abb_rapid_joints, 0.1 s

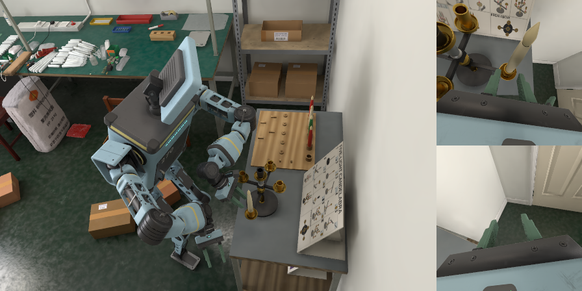R joints 119 32 -141 119 -147 94 -29, 488 -316 61, 61 -58 -53, -69 -72 -1, 50. L joints 110 -4 -91 94 -130 99 -76, 502 -88 201, 63 10 -77, 16 -99 0, 35. Torso joints 444. Base. Camera 950 -772 1445, -41 54 -73, 86 49 -12
T_ROB_R: MoveAbsJ [119.1,31.9,-141.2,119.2,-147.3,94.4,-29.4], vmax, fine, tool0;
T_ROB_R: g_MoveTo 50.2;
T_ROB_L: MoveAbsJ [110.3,-3.7,-91.4,93.8,-130.2,99.5,-76.1], vmax, fine, tool0;
T_ROB_L: g_MoveTo 35.3;
Set_torso [444.4];
Set_base [0.0,0.0,0.0];

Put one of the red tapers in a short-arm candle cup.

T_ROB_R: MoveAbsJ [118.7,31.7,-141.3,118.9,-147.4,94.3,-29.3], vmax, fine, tool0;
T_ROB_L: MoveAbsJ [115.0,-2.1,-93.4,100.1,-125.1,100.3,-71.0], vmax, fine, tool0;
Set_torso [445.9];
